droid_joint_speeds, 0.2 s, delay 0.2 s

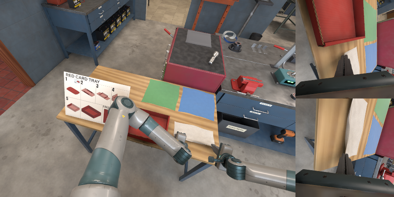R joints 79 43 -117 124 -162 70 12, 609 -200 827, 66 4 -75, 75 4 66, 2. L joints 79 17 -115 117 26 -87 27, 599 36 826, 68 2 -74, 74 3 68, 2. Torso joints 727. Base. Camera 181 174 1650, 62 12 -78, 29 -95 8

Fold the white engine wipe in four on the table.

[-0.05, 0.00, 0.05, 0.01, -0.03, 0.05, -0.01, 0.99, -0.03, 0.00, -0.02, 0.03, -0.09, -0.04, 0.04, 0.99, -0.001, 0.000, 0.000, 0.00]
